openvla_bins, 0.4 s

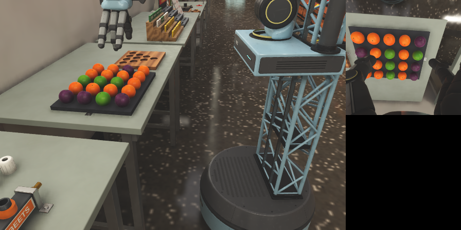R -188 -284 975, 2 86 51, -16 50 -85, 124, tips 0 -76 176, 30 124 157, 0 71 178, -30 124 157. Camera 1318, -2 -86 -51

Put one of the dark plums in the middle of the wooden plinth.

125 159 122 128 158 146 162 128 135 128 128 128 128 128 117 128 128 128 128
